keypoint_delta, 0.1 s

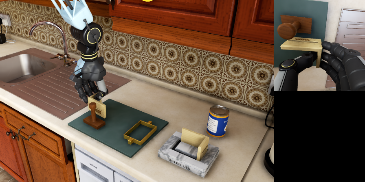R -173 516 915, -1 99 16, -80 -10 59, 5, tips 0 -16 175, 30 13 178, 0 12 178, -30 10 178. Camera 1428, 0 48 88, 100 0 0

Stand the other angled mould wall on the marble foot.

R500457499497500503504501498t500517493i500491497m500491497r500492497
